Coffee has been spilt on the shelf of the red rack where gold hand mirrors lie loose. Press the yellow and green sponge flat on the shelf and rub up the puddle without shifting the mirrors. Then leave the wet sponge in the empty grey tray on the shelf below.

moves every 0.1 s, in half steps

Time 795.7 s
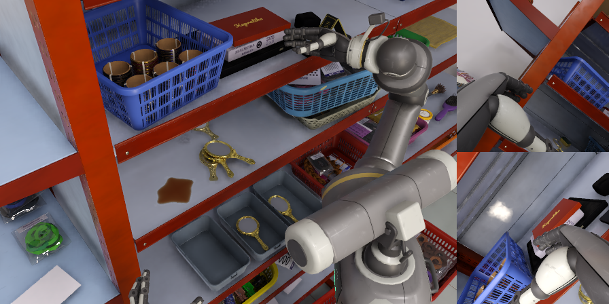C543 R536609452401505487488514598081t513490603i518589604m503590605r489590602l476588586e618658479 L479666344532500595591527469081t513510603i518411604m503411605r489410602l476412586e518744282

hold
R505512503501500498500
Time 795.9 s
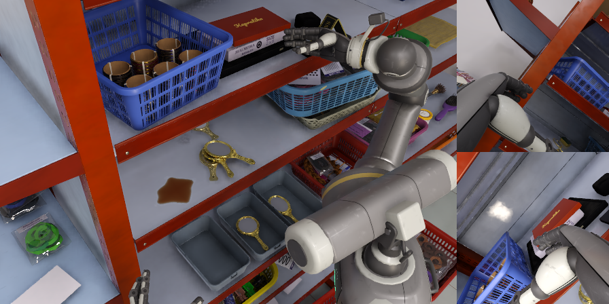C543 R536609452401505487488514598081t513490603i518589604m503590605r489590602l476588586e618658479 L479666344532500595591527469081t513510603i518411604m503411605r489410602l476412586e518744282

R514532506502500491500
R524556512502500485500
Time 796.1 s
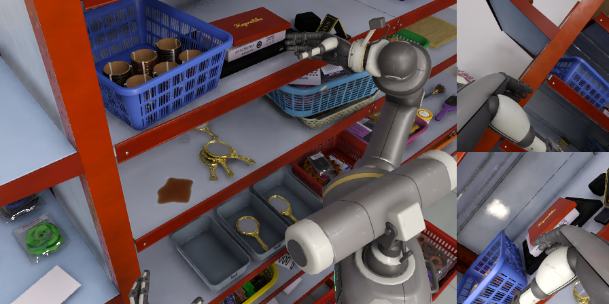C543 R538613453401509487488514598081t513490603i518589604m503590605r489590602l476588586e617661480 L479666344533500595591527469081t513510603i518411604m503411605r489410602l476412586e518744282

R533578516503498481500
R532576516503496481500e431574542
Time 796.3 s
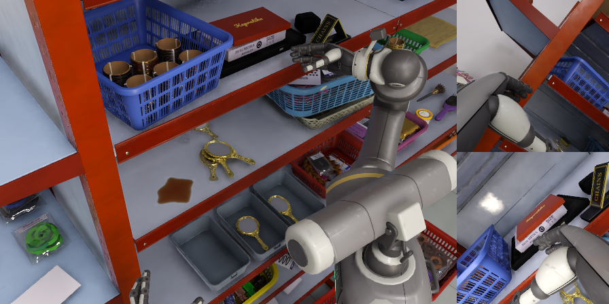C543 R542622455402516486488514598081t513490603i518589604m503590605r489590602l476588586e611669485 L480666344532501595591527469081t513510603i518411604m503411605r489410602l476412586e518744282

R523560514501496483500e447552525
R520548511501496483500e497540505
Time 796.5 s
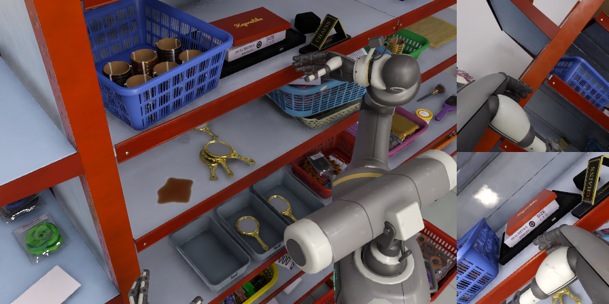C543 R544628456404522484487514598081t513490603i518589604m503590605r489590602l476588586e605675488 L479666344533501595591527469081t513510603i518411604m503411605r489410602l476412586e518744282

R526556511501494481500e568548477
R531570520498492478500e610564455
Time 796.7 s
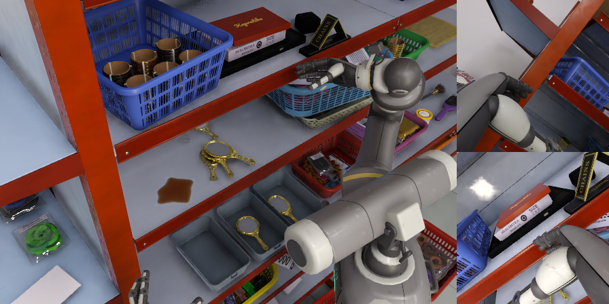C543 R547635458406529482486515598081t513490603i518589604m503590605r489590602l476588586e611680486 L479666344533500595591527469081t513510603i518411604m503411605r489410602l476412586e518744282

R531584529493488475500e603578446
R524590535490482474500e577582447
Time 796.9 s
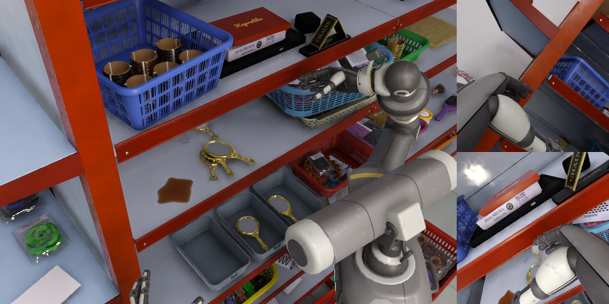C543 R550642460409536478484518597081t513490603i518589604m503590605r489590602l476588586e622688480 L480666344532501595591527469081t513510603i518411604m503411605r489410602l476412586e518744282

R516594541490480474500e555582451
R507594546490482478500e543576453
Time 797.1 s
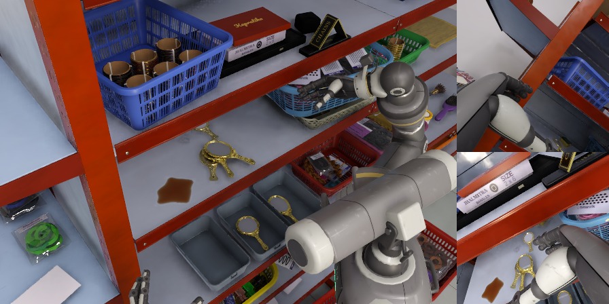C543 R552655465416544468477524594081t513490603i518589604m503590605r489590602l476588586e629697475 L479666344533501595591527469081t513510603i518411604m503411605r489410602l476412586e518744282

R493594548492486488500e530572452
R481592551496490493500e512576461 Le498502499
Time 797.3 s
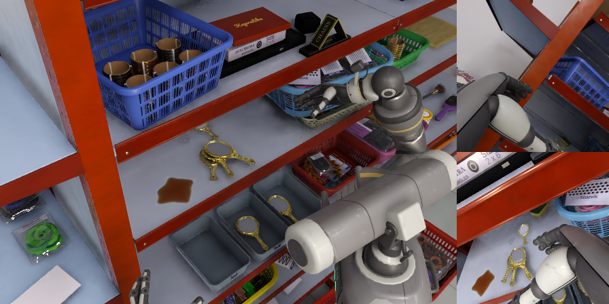C543 R551665470420546463473528592081t513490603i518589604m503590605r489590602l476588586e632705470 L480666344533500595591527469081t513510603i518411604m503411605r489410602l476412586e518744282

R472590554499496498500e501572466 Le499500498
R463584554501502502500e503560466
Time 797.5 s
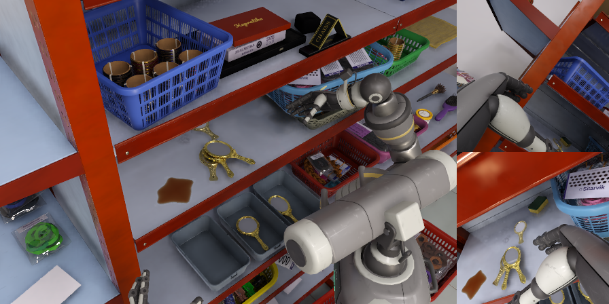C543 R547675476420546462472528592081t513490603i518589604m503590605r489590602l476588586e632714466 L479666344532501595591527469081t513510603i518411604m503411605r489410602l476412586e518744282

R459580553502508506500e507548465
R451574555504512507500e499534475
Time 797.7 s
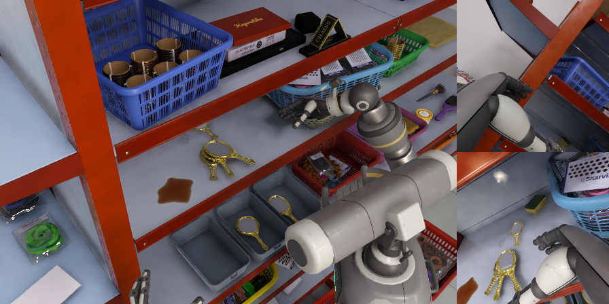C543 R543683482418544464474527593081t513490603i518589604m503590605r489590602l476588586e633719462 L480666344532501595591527469081t513510603i518411604m503411605r489410602l476412586e518744282

R443566557507520504500
R438558559509526504500
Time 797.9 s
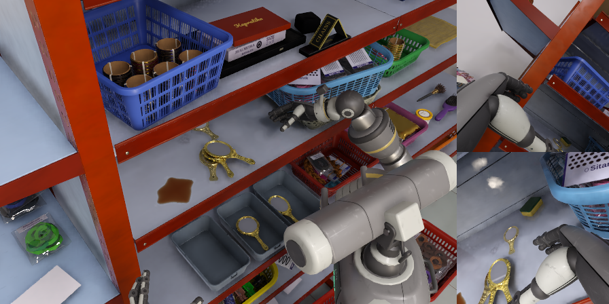C543 R536690489415544472481524595081t513490603i518589604m503590605r489590602l476588586e633722461 L479666344532500595591527469081t513510603i518411604m503411605r489410602l476412586e518744282

R437542555511530501500
R438526553510534497500
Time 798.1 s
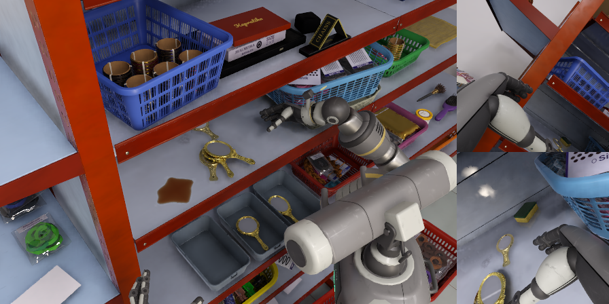C543 R529694495412545483491520598081t513490603i518589604m503590605r489590602l476588586e631721463 L480666344532501595591527469081t513510603i518411604m503411605r489410602l476412586e518744282

R439514548509536493500
R444504543508536492500
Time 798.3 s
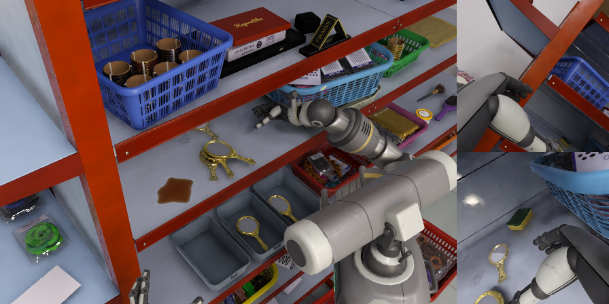C543 R524696499412547493501518598081t513490603i518589604m503590605r489590602l476588586e628716469 L479666344532501595591527469081t513510603i518411604m503411605r489410602l476412586e518744282

R450498537508536492500e442456560
R453494534507536490500
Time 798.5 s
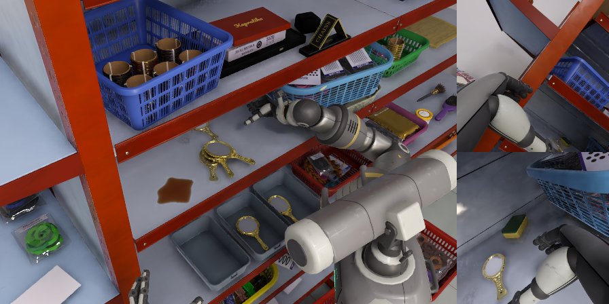C543 R517695504414550509518514597081t513490603i518589604m503590605r489590602l476588586e622711475 L479666344532501595591527469081t513510603i518411604m503411605r489410602l476412586e518744282

R457492533505534488500
R457494533503534489500
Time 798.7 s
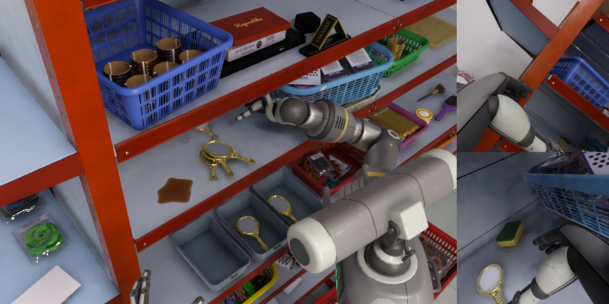C543 R513695508418554520531512594081t513490603i518589604m503590605r489590602l476588586e615705481 L480666344532500595591527469081t513510603i518411604m503411605r489410602l476412586e519744282

R457492533503534489500
R462492534503536489500
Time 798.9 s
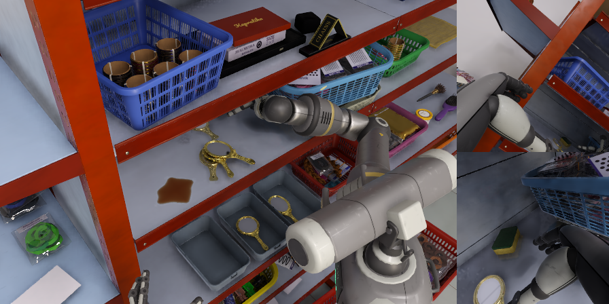C543 R509694512424557531543509590081t513490603i518589604m503590605r489590602l476588586e607698486 L479666344532500595591527469081t513510603i518411604m503411605r489410602l476412586e519744282

R464492533503536489500
R464494533503534489500
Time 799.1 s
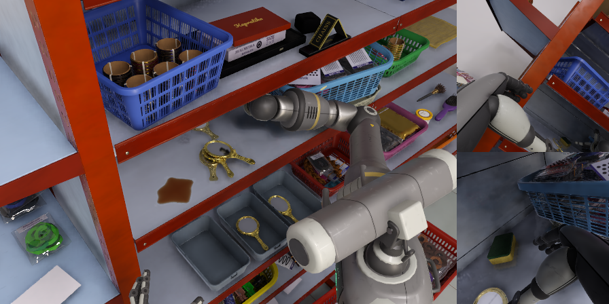C543 R505693516431559542555506583081t513490603i518589604m503590605r489590602l476588586e598691490 L479666344532500595591527469081t513510603i518411604m503411605r489410602l476412586e519744282

R466496534502534491500
R469498536502534491500
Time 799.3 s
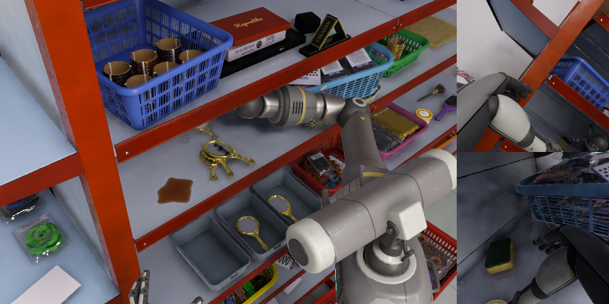C543 R502693521439561550566504575081t513490603i518589604m503590605r489590602l476588586e590685491 L479666344532500595591527469081t513510603i518411604m503411605r489410602l476412586e519744282

R469500538502534491500
R471502537502536493500
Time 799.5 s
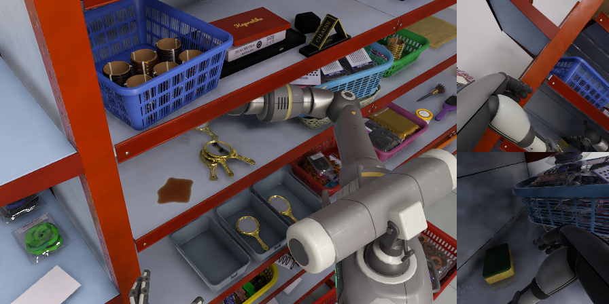C543 R499693524446562556573501569081t513490603i518589604m503590605r489590602l476588586e582680492 L479666344532500595591527469081t513510603i518411604m503411605r489410602l476412586e519744282

R472504539504536493500
R475508542504534493500
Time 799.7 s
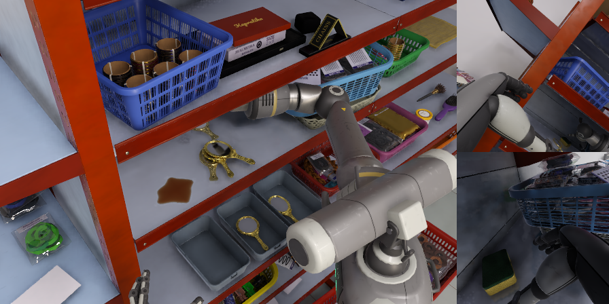C543 R497694528456563564581498558081t513490603i518589604m503590605r489590602l476588586e574675491 L479666344532500595591527469081t513510603i518411604m503411605r489410602l476412586e519744282

R477514544506534492500
R478518546507534494500
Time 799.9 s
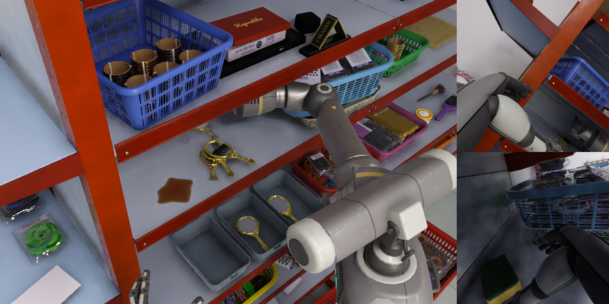C543 R494695533466563570588495547081t513490603i518589604m503590605r489590602l476588586e566673490 L479666344532500595591527469081t513510603i518411604m503411605r489410602l476412586e519744282

R480520545507534494500
R483520544509532493500
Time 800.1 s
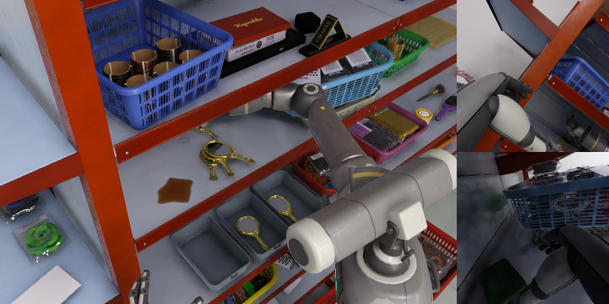C543 R492697539477561576593492535081t513490603i518589604m503590605r489590602l476588586e558672488 L479666344532500595591527469081t513510603i518411604m503411605r489410602l476412586e519744282

R488518537507524496500
R493514527505516496500
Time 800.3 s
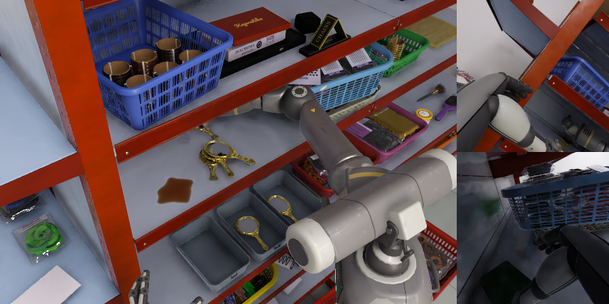C543 R491700544487559580596489524081t513490603i518589604m503590605r489590602l476588586e551672486 L479666344532500595591527469081t513510603i518411604m503411605r489410602l476412586e519744282

R497508513
R501502504502502499500
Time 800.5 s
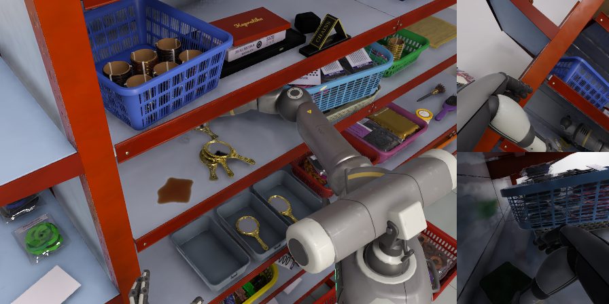C543 R491700545489559580597488522081t513490603i518589604m503590605r489590602l476588586e548672485 L479666344532501595591527469081t513510603i518411604m503411605r489410602l476412586e519744282

hold
R500500500
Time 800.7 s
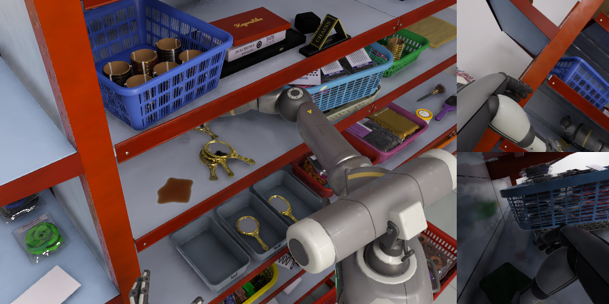C543 R491700545489558581597488522081t513490603i518589604m503590605r489590602l476588586e548672485 L479666344532501595591527469081t513510603i518411604m503411605r489410602l476412586e519744282

R499502502
R493506512
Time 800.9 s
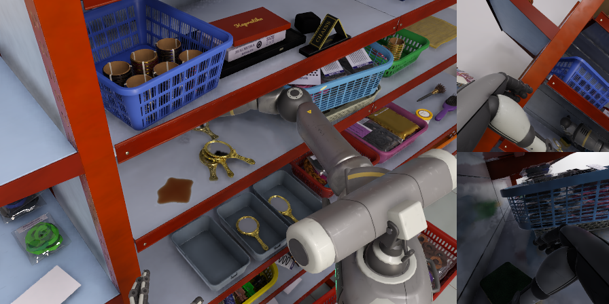C543 R491700545489558581597488522081t513490603i518589604m503590605r489590602l476588586e548672485 L479666344532500595591527469081t513510603i518411604m503411605r489410602l476412586e519744282

R489512526500502500500e472498489
R484522540500506500500
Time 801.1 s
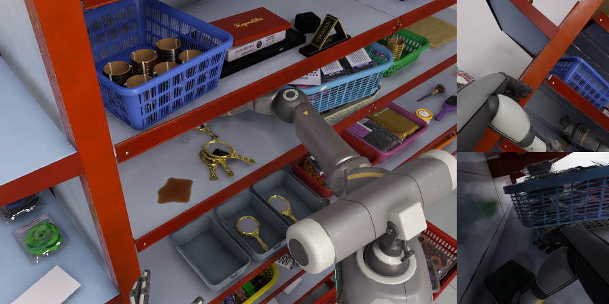C543 R489702549490558581597488521081t513490603i518589604m503590605r489590602l476588586e545672484 L480666344532500595591527469081t513510603i518411604m503411605r489410602l476412586e518744282

R482526547500506500500
R486532539500504500500
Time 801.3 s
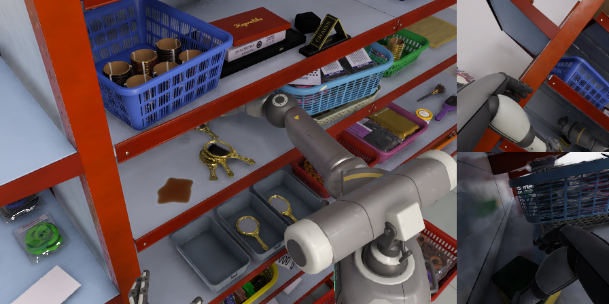C543 R487705554492558581598488518081t513490603i518589604m503590605r489590602l476588586e539674481 L479666344532501595591527469081t513510603i518411604m503411605r489410602l476412586e518744282

R494534529
R497532519
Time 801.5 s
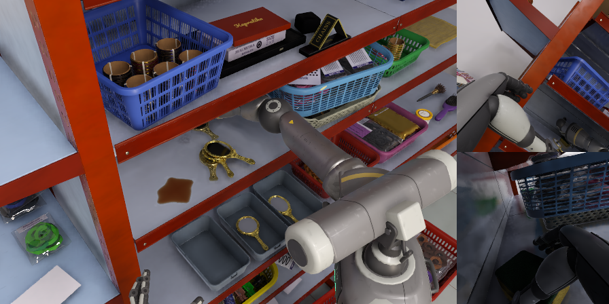C543 R487709556493558581598488518081t513490603i518589604m503590605r489590602l476588586e535677479 L479666344532501595591527469081t513510603i518411604m503411605r489410602l476412586e518744282

R499526513
R502514506
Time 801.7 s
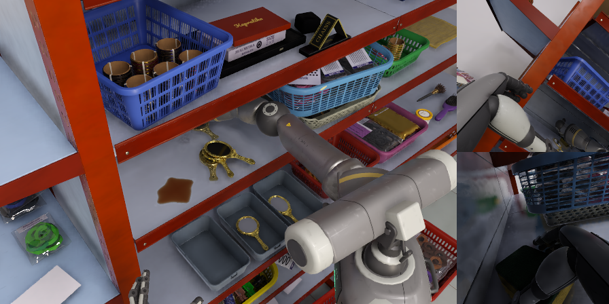C543 R487712557492558581598488518081t513489603i518589604m503590605r489590602l476588586e534679478 L479666344532501595591527469081t513510603i518411604m503411605r489410602l476412586e518744282

R501504502
hold
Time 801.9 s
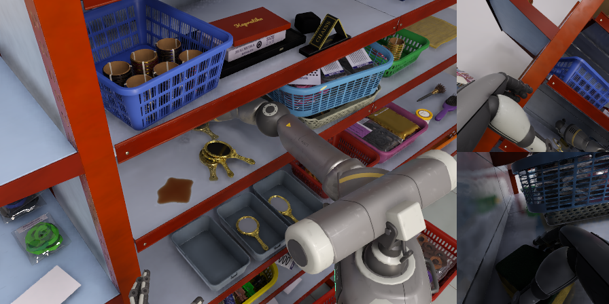C543 R487712558492558581598488518081t513489603i518589604m503590605r489590602l476588586e533680478 L479666344532500595591527469081t513510603i518411604m503411605r489410602l476412586e518744282

hold
Rt500502501i500498501m500498500r500498500l500499501
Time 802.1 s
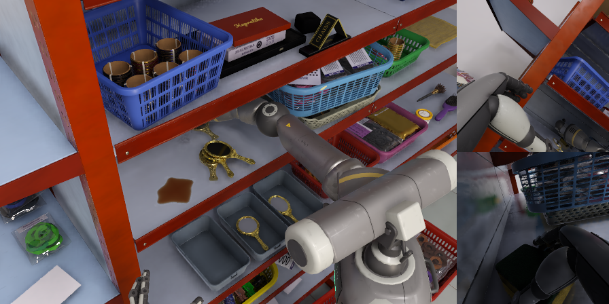C543 R487712558492558581598488518081t513489603i518589604m503590605r489590602l476588586e533680478 L479666344532500595591527469081t513510603i518411604m503411605r489410602l476412586e518744282

R500500500499502498500t500505501i500495501m500495500r500495500l500496502
R500500500501502496500t500508501i500492501m500492500r500492500l500494503
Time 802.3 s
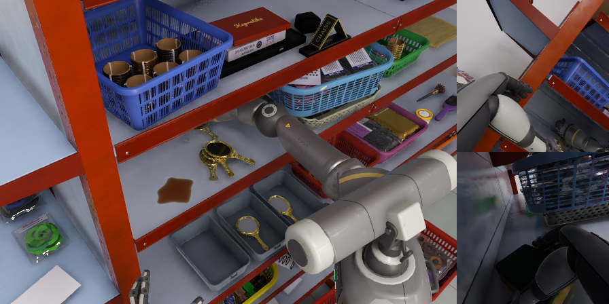C543 R487712558493558581598487517081t513493604i518585605m503586605r490586602l476585587e533680477 L479666344532500595591527469081t513510603i518411604m503411605r489410602l476412586e518744282

R498502499501500496500t499510501i500491500m500490500r500490500l500493504
R500502500501500496500t499511500i500490500m500489500r500489500
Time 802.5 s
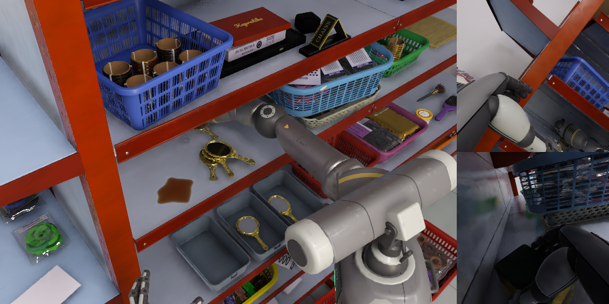C543 R487712557494558581597486517072t513497604i518582605m503582605r490582602l476582589e532680477 L479666344532500595591527469081t513510603i518411604m503411605r489410602l476412586e518744282

R500500500501500496500t499511500i500489500m500489500r500489500l501494503
R500500500501500496500t499511500i500488500m500490500r500490500l501493502
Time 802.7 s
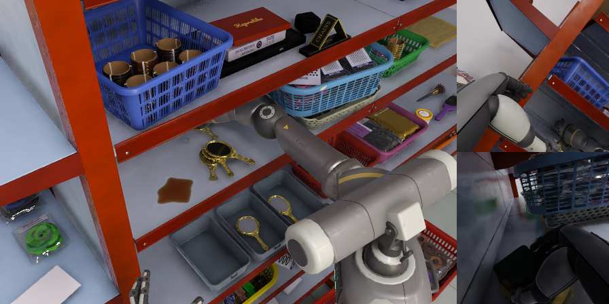C543 R487712557495558581597484517059t513503604i518575605m503575605r490573602l477577591e532681476 L479666344532500595591527469081t513510603i518411604m503411605r489410602l476412586e518744282

R500500500501500496500t500507500i500495500m500497500r500495500l500493501
R500500500501500496500t500515499i499492500m500496499r500496500l500493500
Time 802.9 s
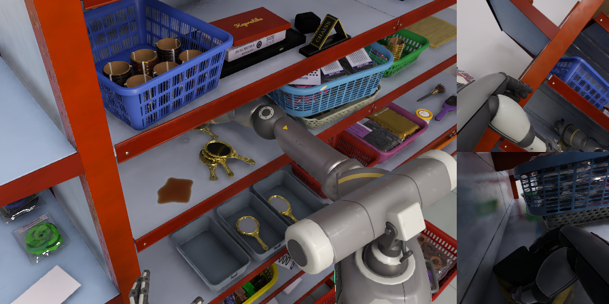C543 R487712557496558581597482517055t513505604i518573605m503573606r490570602l477572592e531681476 L479666344532500595591527469081t513510603i518411604m503411605r489410602l476412586e518744282

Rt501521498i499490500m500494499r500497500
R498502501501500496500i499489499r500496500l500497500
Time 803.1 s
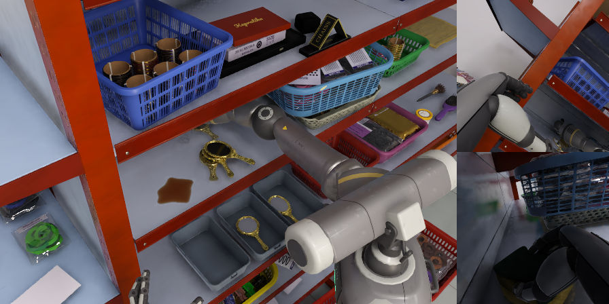C543 R487712557497558582597481517045t514513604i517569605m503571605r489569602l477569591e531681476 L479666344532500595591527469081t513510603i518411604m503411605r489410602l476412586e518744282

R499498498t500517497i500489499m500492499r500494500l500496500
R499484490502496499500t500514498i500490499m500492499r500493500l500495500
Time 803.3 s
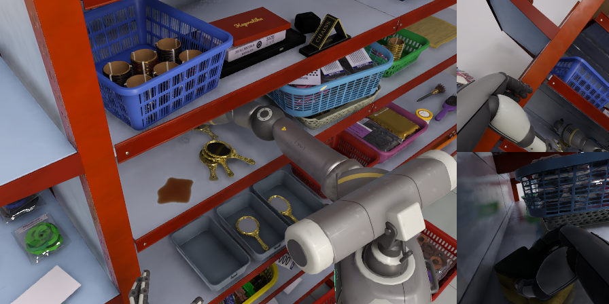C543 R487711557497558582596480517038t514517604i518566605m503569605r489567603l477567592e530681476 L479666344532500595591527469081t513510603i518411604m503411605r489410602l476412586e518744282

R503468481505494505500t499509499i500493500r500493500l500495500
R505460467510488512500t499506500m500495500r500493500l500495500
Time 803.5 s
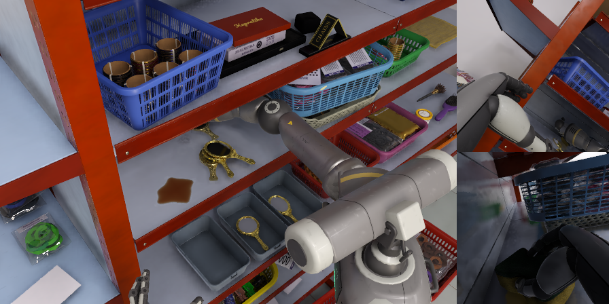C543 R487708555495556583596481519036t514517604i518564605m503567605r489565603l477565592e535678479 L479666344533500595591527469081t513510603i518411604m503411605r489410602l476412586e518744282

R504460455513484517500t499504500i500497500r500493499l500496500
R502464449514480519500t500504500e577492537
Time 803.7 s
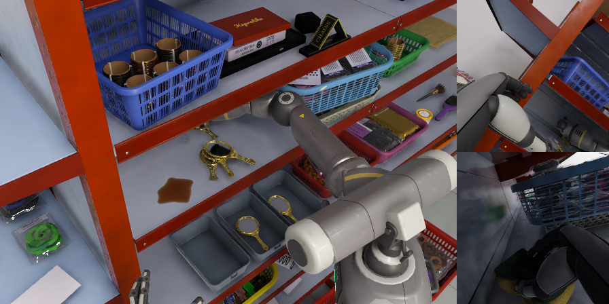C543 R487703549484550585596487526038t513514605i518564605m503565605r489563603l476562592e543675483 L479666344533500595591527469081t513510603i518411604m503411605r489410602l476412586e518744282

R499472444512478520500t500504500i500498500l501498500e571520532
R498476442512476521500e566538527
